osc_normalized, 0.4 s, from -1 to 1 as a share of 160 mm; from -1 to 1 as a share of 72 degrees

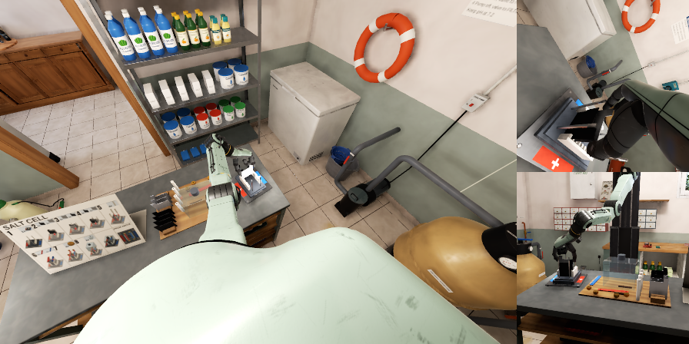R 569 -399 137, -40 5 -92, -11 -99 0, 51, tips 20 8 149, 20 103 150, 8 53 80, -13 50 71. Base. Camera 83 -49 940, 43 -39 -82, -67 -74 0

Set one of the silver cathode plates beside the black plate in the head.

[0.014, -0.003, -0.106, 0.000, 0.000, 0.000, 0.15, 0.000, -0.029, 0.000, -0.002, 0.028, -0.001, 0.000, 0.000, 0.000, 0.000, 0.000, 0.000, 0.000, 0.000, 0.000]
